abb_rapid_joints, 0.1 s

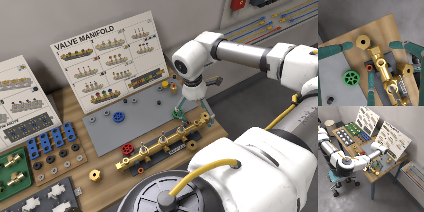R joints 65 79 -86 98 -106 80 67, 385 -492 57, -11 -18 -98, -70 71 -5, 89, tips 0 -51 199, 44 26 199, -44 26 199. Torso joints 510. Base. Camera 10 -193 769, 55 -20 -81, -38 -92 -3
MoveAbsJ [64.9,79.3,-85.9,97.5,-105.8,79.8,67.0], vmax, fine, tool0;
g_MoveTo 89.0;
Set_thumb [0.0,-50.6,198.9];
Set_index [44.1,25.8,199.1];
Set_middle [-44.0,25.7,199.1];
Set_torso [510.1];
Set_base [0.0,0.0,0.0];

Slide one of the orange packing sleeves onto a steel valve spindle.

MoveAbsJ [64.2,79.0,-86.2,96.6,-106.1,78.6,66.6], vmax, fine, tool0;
g_MoveTo 89.6;
Set_thumb [0.0,-50.8,198.9];
Set_index [44.4,26.0,199.1];
Set_middle [-44.4,25.8,199.2];
Set_base [0.0,0.1,0.0];
